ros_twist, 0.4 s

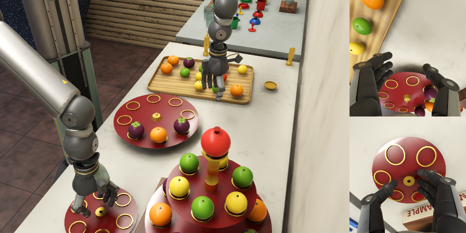R 604 -332 846, 0 0 -100, -5 100 0, 43, tips 0 -32 145, 23 29 146, 0 29 146, -23 29 146. L 546 236 916, 0 -1 -100, 86 -51 1, 67, tips 0 43 145, 23 -42 147, 0 -42 147, -23 -42 147. Base. Camera 1129 -557 1585, -55 55 -63, 71 70 0

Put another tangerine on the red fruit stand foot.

right_twist: {linear: {x: 0.000, y: 0.001, z: 0.000}, angular: {x: 0.00, y: 0.00, z: 0.00}}
right_gripper: {position: 0.043}
right_thumb: {thumb_x: 0.000, thumb_y: 0.000, thumb_z: 0.000}
right_index: {index_x: 0.000, index_y: 0.000, index_z: 0.000}
right_middle: {middle_x: 0.000, middle_y: 0.000, middle_z: 0.000}
right_ring: {ring_x: 0.000, ring_y: 0.000, ring_z: 0.000}
left_twist: {linear: {x: -0.015, y: 0.235, z: -0.064}, angular: {x: 0.00, y: 0.00, z: 0.09}}
left_gripper: {position: 0.068}
left_thumb: {thumb_x: 0.000, thumb_y: 0.000, thumb_z: 0.000}
left_index: {index_x: 0.000, index_y: 0.000, index_z: 0.000}
left_middle: {middle_x: 0.000, middle_y: 0.000, middle_z: 0.000}
left_ring: {ring_x: 0.000, ring_y: 0.000, ring_z: 0.000}
cmd_vel: {linear: {x: 0.000, y: 0.000}, angular: {z: 0.000}}
